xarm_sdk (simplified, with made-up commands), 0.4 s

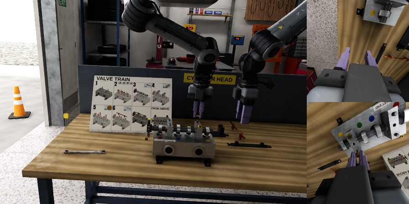R 180 80 173, 0 -1 -100, -25 -97 0, 12. L 276 232 201, 0 0 -100, -100 0 0, 46. Base. Camera 1118 -81 495, -96 -3 -28, -5 100 4
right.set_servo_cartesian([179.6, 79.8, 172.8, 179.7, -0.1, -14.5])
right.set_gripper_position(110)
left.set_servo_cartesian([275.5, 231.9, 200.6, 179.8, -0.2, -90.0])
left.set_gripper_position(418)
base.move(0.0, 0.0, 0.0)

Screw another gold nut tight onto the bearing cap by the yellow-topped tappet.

right.set_servo_cartesian([179.7, 80.9, 169.0, 180.1, 0.1, -14.2])
right.set_gripper_position(0)
left.set_servo_cartesian([275.9, 231.2, 200.4, 179.8, -0.2, -90.0])
base.move(-0.1, -0.1, 0.0)
